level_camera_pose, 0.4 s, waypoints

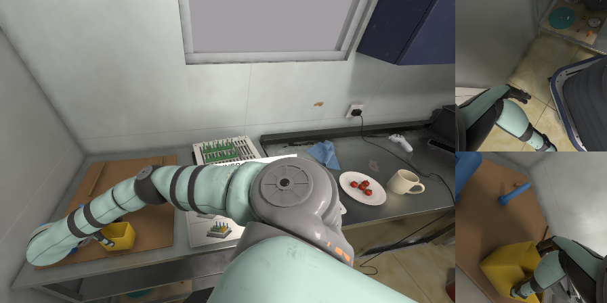R -366 617 278, 34 94 5, -14 0 99, 53, tips 13 3 106, 18 69 105, 3 69 105. L -210 961 -279, 69 72 5, 72 -68 -10, 81, tips 13 10 103, 18 -89 104, 3 -90 105. Base. Head -59 40. Camera 1498, 2 66 75, 100 -3 0
R408654320534594505486500599053t500500500i500500500m500500500 L447740180569572505572432490081t500500500i500500500m500500500 B500500500 E500500

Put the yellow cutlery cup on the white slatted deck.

R411641322534594505486500599038t500505500i500492500m500497500 L447740180569573505573432490081 E501500
